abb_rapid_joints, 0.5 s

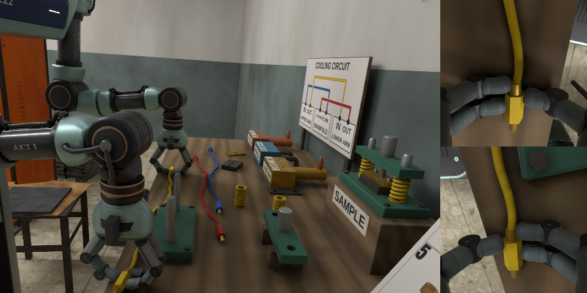R joints 0 1 99 1 -98 -1, 417 -240 -2, 1 0 -100, 100 2 1, 11, tips 0 -17 128, 12 9 129, -12 14 129. L joints -10 -1 109 -2 -99 8, 359 233 -2, 0 1 -100, -99 -15 0, 11, tips 0 16 128, 12 -10 129, -12 -13 129. Torso joints 785. Base. Camera 590 -625 339, -10 96 -26, 99 12 7
T_ROB_R: MoveAbsJ [-0.2,0.6,99.0,0.8,-98.3,-1.1], vmax, fine, tool0;
T_ROB_R: g_MoveTo 11.1;
T_ROB_R: Set_thumb [0.0,-16.7,127.9];
T_ROB_R: Set_index [11.5,9.4,129.2];
T_ROB_R: Set_middle [-11.5,13.5,129.1];
T_ROB_L: MoveAbsJ [-10.4,-1.4,109.1,-1.7,-98.6,8.0], vmax, fine, tool0;
T_ROB_L: g_MoveTo 11.0;
T_ROB_L: Set_thumb [0.0,16.4,128.1];
T_ROB_L: Set_index [11.5,-9.9,129.1];
T_ROB_L: Set_middle [-11.5,-13.5,129.3];
Set_torso [785.5];
Set_base [0.0,0.0,0.0];

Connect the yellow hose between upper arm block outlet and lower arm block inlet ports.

T_ROB_R: MoveAbsJ [0.1,2.5,107.7,5.7,-106.1,2.8], vmax, fine, tool0;
T_ROB_R: g_MoveTo 0.0;
T_ROB_R: Set_thumb [0.0,-7.4,124.3];
T_ROB_R: Set_index [11.5,3.1,126.8];
T_ROB_R: Set_middle [-11.5,6.6,126.5];
T_ROB_L: MoveAbsJ [-9.8,1.1,117.9,4.2,-106.0,11.5], vmax, fine, tool0;
T_ROB_L: g_MoveTo 0.0;
T_ROB_L: Set_thumb [0.0,8.0,124.2];
T_ROB_L: Set_index [11.5,-3.0,126.3];
T_ROB_L: Set_middle [-11.5,-6.5,127.3];
Set_base [0.0,0.1,0.0];
